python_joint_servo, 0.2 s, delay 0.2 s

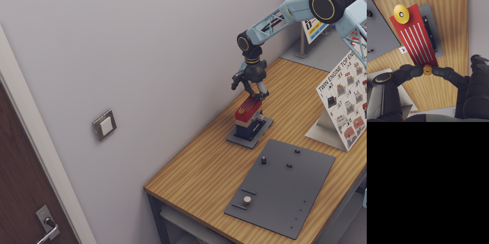R joints 4 46 -4 87 4 48 7, 809 -92 156, 0 0 -100, 96 -29 0, 18, tips 0 -22 157, 30 108 170, 0 19 159, -30 108 170. Torso joints 556. Camera -174 1180 1424, 58 -50 -65, -73 -66 -14
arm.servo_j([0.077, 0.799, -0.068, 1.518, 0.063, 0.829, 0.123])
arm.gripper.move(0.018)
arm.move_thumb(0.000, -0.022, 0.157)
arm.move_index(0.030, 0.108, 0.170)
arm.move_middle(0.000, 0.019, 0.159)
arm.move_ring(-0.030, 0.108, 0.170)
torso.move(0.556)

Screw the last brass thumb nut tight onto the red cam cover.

arm.servo_j([-0.049, 0.810, -0.260, 1.526, 0.253, 0.837, 0.781])
arm.gripper.move(0.003)
arm.move_thumb(0.000, -0.017, 0.155)
arm.move_index(0.030, 0.099, 0.175)
arm.move_middle(0.000, 0.008, 0.154)
arm.move_ring(-0.030, 0.100, 0.175)
